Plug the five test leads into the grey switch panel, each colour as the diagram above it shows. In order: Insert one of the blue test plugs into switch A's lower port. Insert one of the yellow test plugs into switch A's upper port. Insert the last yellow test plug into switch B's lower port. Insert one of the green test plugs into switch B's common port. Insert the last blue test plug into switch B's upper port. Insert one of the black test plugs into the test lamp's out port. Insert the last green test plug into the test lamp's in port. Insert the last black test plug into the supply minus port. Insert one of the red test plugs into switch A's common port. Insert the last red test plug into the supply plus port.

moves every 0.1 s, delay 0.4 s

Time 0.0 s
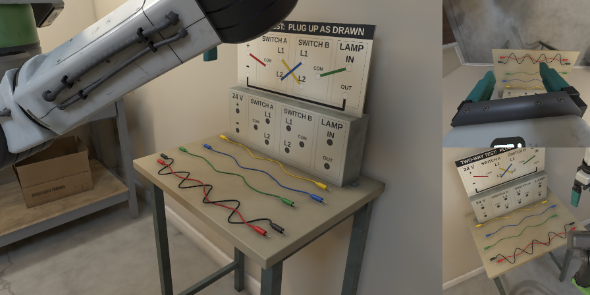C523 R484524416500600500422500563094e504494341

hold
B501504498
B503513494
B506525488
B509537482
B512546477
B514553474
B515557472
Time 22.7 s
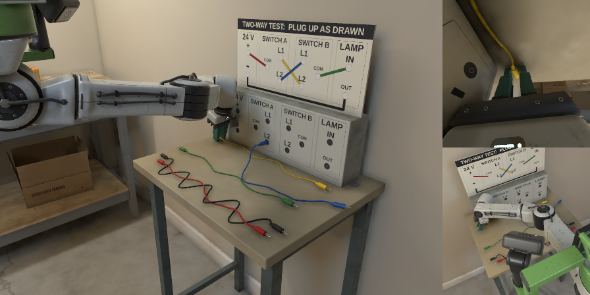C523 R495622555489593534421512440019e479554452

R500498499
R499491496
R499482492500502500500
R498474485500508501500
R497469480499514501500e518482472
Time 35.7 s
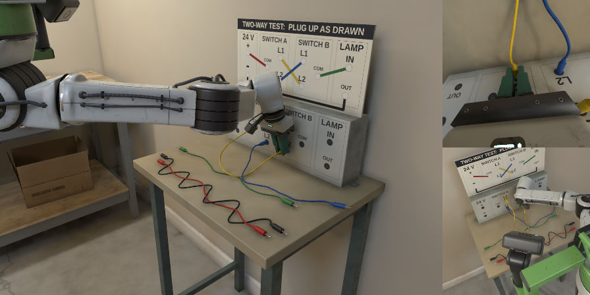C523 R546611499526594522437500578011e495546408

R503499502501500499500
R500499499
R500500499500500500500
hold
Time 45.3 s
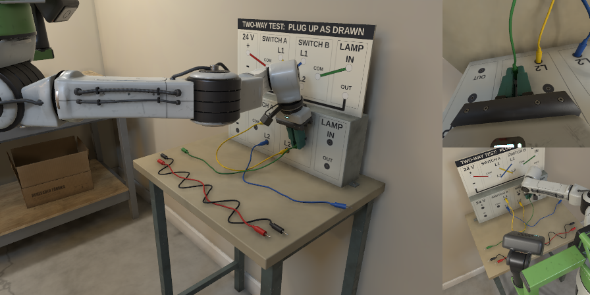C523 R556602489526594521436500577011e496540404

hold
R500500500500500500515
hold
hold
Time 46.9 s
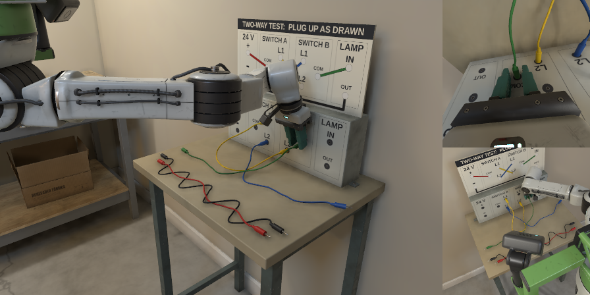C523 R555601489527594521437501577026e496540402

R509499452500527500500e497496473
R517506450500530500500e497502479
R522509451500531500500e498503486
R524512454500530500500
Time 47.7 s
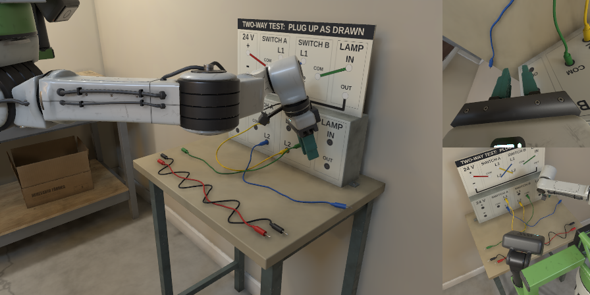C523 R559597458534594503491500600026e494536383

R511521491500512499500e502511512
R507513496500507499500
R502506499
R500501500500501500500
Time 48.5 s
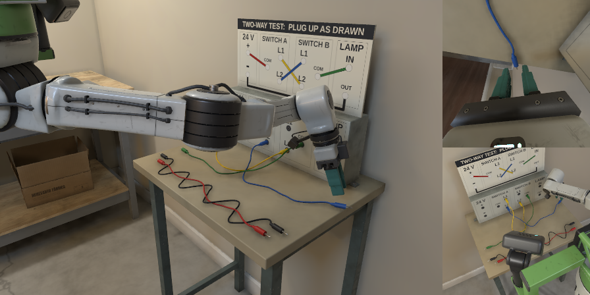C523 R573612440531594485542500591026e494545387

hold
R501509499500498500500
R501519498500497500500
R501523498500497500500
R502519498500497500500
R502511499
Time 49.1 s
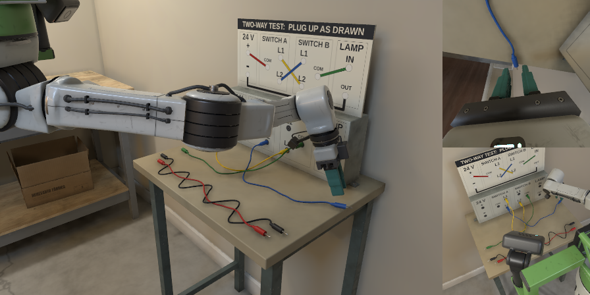C523 R573612440531594485543500590026e494545387

R501505500
R500501500
hold
hold
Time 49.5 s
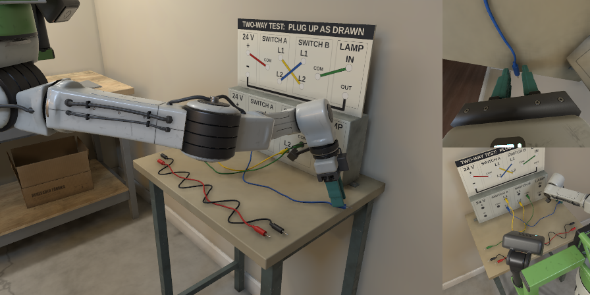C523 R573620439531594486539500592026e494550388

hold
hold
R500499499
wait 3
R500499500500500500474
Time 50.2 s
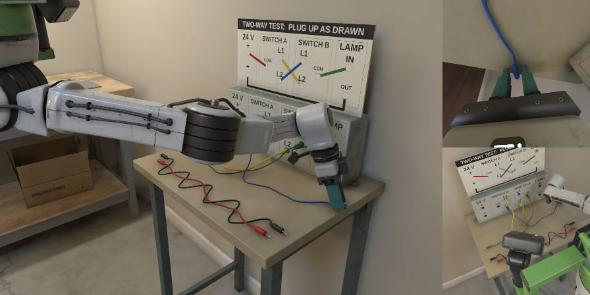C523 R573622439531594487538500592026e493551388

hold
hold
hold
hold
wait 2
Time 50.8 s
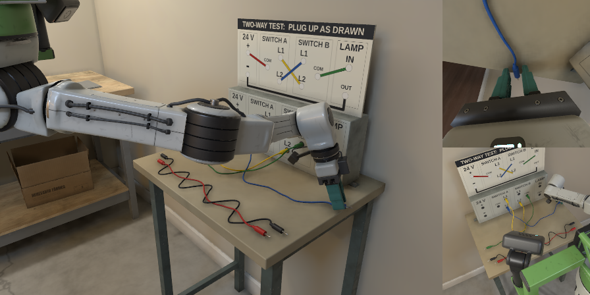C523 R574622439531594487538500592023e493551388

hold
R497494500
R493485501500499500500
R489474504500495500500e500482487
R486466510500491500500e501477488
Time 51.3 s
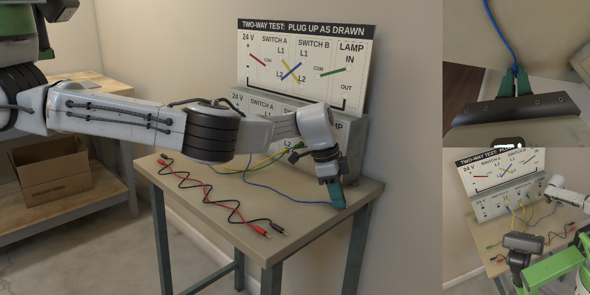C523 R574622439531594487538500592011e493551388

R483461517500486500500e501477490
R481461526500480501500e500477493
R479465532500477501500e500479497
R476471537500476500500
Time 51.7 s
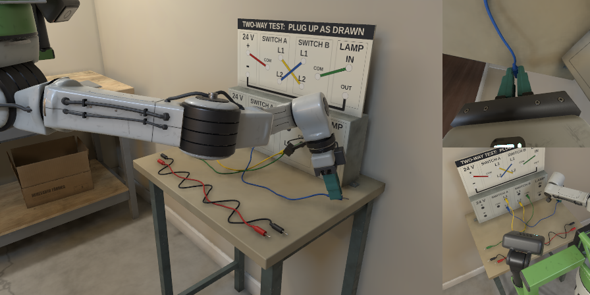C523 R570614440533594488534500594011e493547385

R474477542500475500500
R472484545500475501500
R471487547500475501500e503491516
R471489547500476500500e503489518
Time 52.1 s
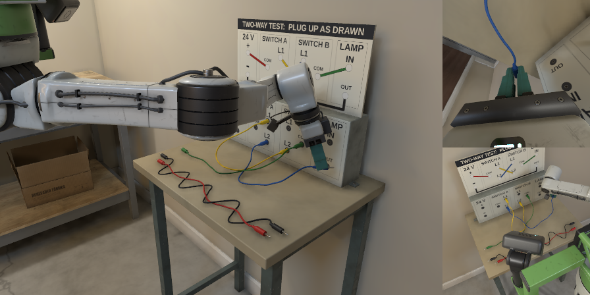C523 R563599450534594497509500600011e493538381

R474492547501477500500e503494520
R478497546501478500500e503499523
R486501541500482500500
R495505534500487500500
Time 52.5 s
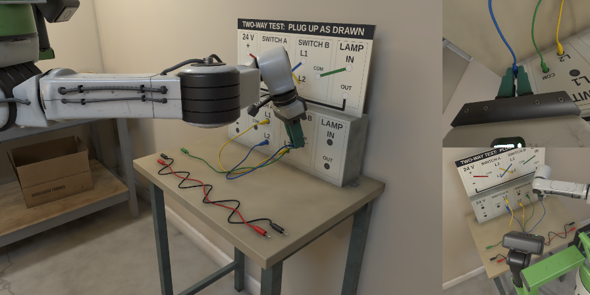C523 R549591471532594511467501594011e494534385

R501507525500492501500
R504505515500496500500
R504502508
hold
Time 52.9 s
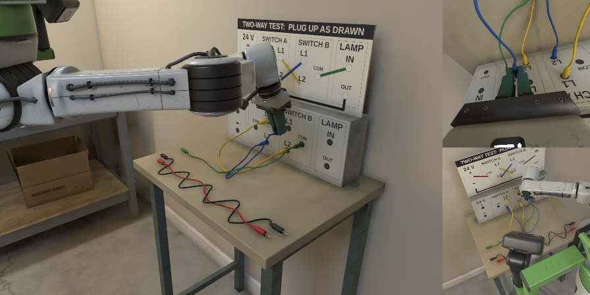C523 R541590490528594520441501581011e495532395

hold
hold
R504500502
R507500505501500501500
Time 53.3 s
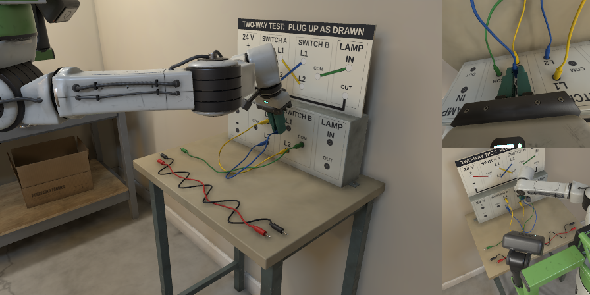C523 R542592496527594521436501577011e496535403

R508499507501500500500
R509498507501500499500
R510498507501500499500
R511498508502500498500
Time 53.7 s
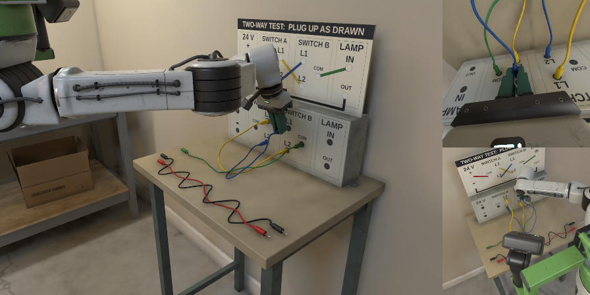C523 R543592497527594521436500577011e496535403

R510498508
R511498508
R508498506
R507499505
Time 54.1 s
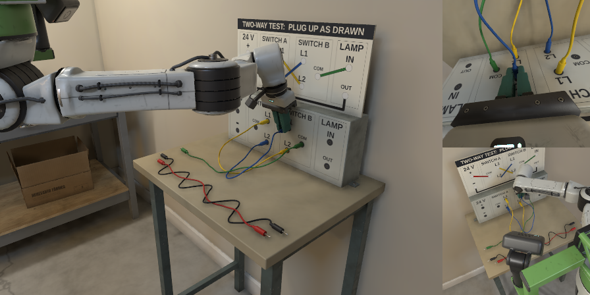C523 R546592499526594522436499577011e496536407

R504500502501500498500e500497499
R501500500
R500501499501500499500
hold
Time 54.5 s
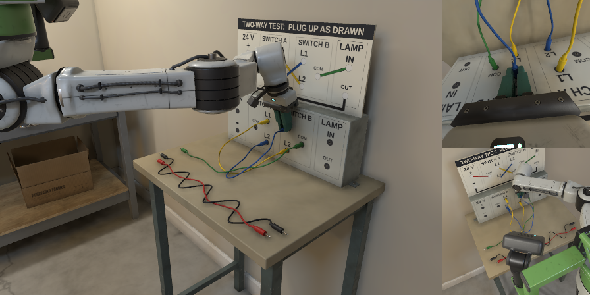C523 R547592500526594522437499577011e495536410

hold
R500501500500500500515
hold
hold
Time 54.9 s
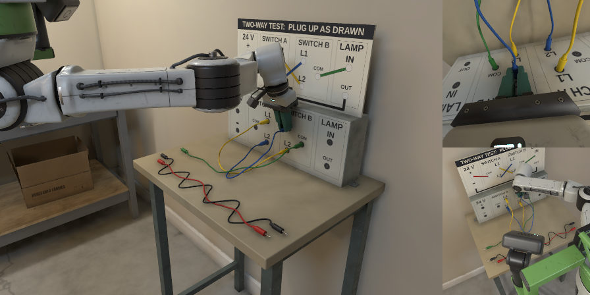C523 R547592500526594522437499577011e495535409

hold
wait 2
R499498499
R498496498
R495492493500502500500
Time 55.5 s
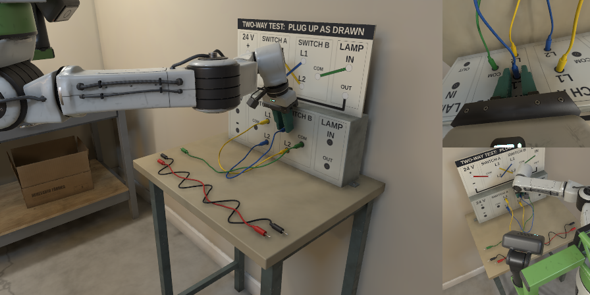C523 R547592500526594522437499577023e495535409

R492487487500506500500
R491484477500511500500
R492485465500516500500e499486470
R492490455500522500500
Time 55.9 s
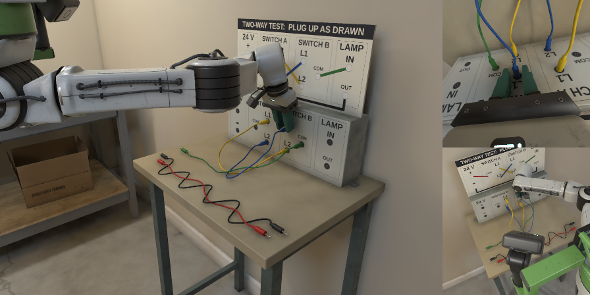C523 R547592500526594522437499577026e495535408

R490497448499526500500
R488503446499528500500
R486507445500529500500e493500462
R484510445500529501500e492501465
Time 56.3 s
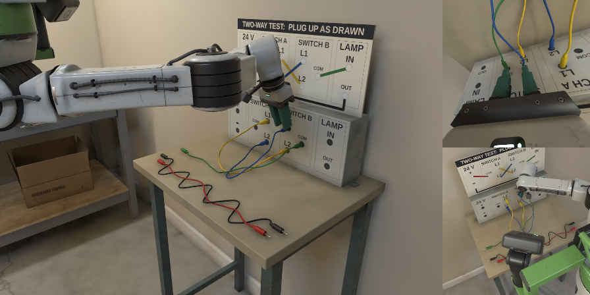C523 R544586490530594518449499586026e495531398

R483511445500529501500e490502464
R482511446500529500500e489504466
R482510446499529500500e488504467
R483510446499529501500e487504469
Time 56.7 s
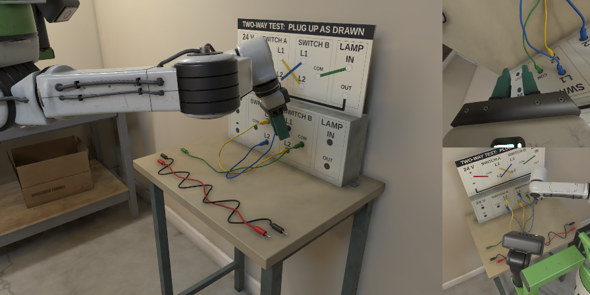C523 R539586467534594505488499599026e493529382

R484512447500529501500e485505468
R486515453500528500500e487507475
R492521462499526500500
R499527472499523500500
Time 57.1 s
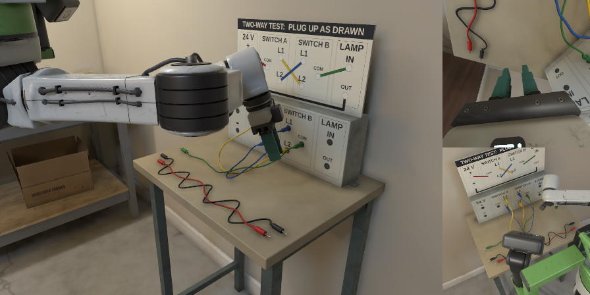C523 R532591443533594490531499595026e489531366

R505533481500519500500
R508532490500515500500
R507525495500511500500e502514505
R505515497500507500500
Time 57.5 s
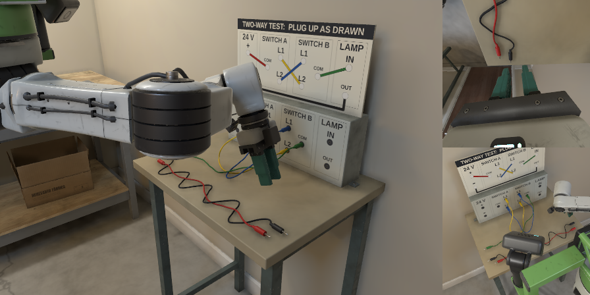C523 R527596425527594479563499577026e483534355

R502506498
R500502500
hold
hold
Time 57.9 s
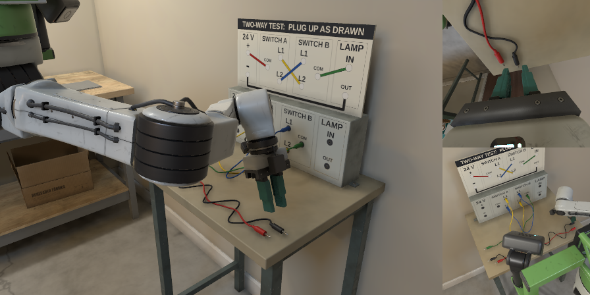C523 R529610418520594472582500558026e483543356

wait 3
R500501500500499500500
R499504500500497500500
R499511500500494500500
R500517499500492500500
R501519498500493500500
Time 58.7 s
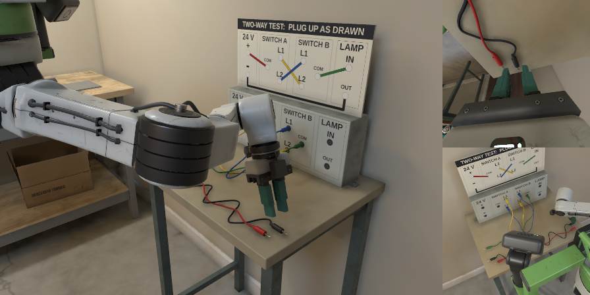C523 R530612417518594472584500554026e483544356

R502516497500496500500
R501510498500498500500
R500505499
hold
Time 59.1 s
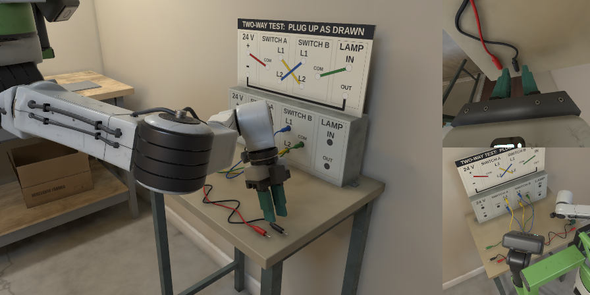C523 R530616417520594473580500560026e483546355

hold
R500499500
hold
R500499500500500500474
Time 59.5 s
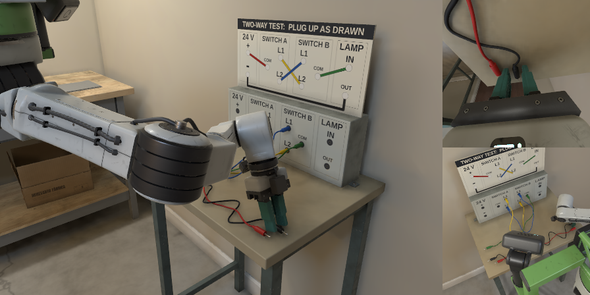C523 R530622416522594474577500564026e482549355

hold
hold
R500500500
hold
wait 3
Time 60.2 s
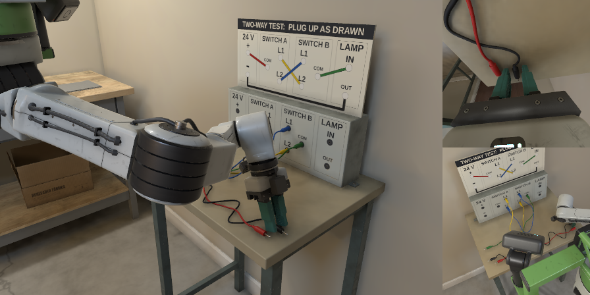C523 R530622416522594474577500564026e482549355

R500499500
R499494501500499500500e501494500
R499488503500496500500e501490499
R502483507500491500500e502486500
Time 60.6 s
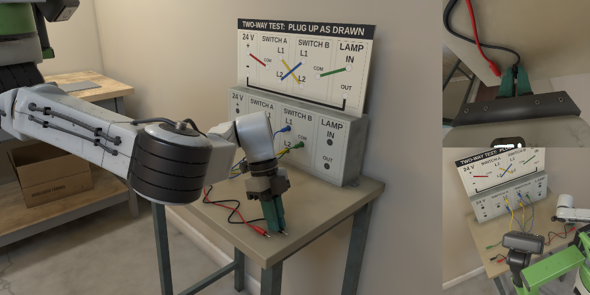C523 R530622416522594474577500564011e482549355

R507480512500486500500
R515481520500479500500
R521485525500474500500
R525489529500472500500e508489514
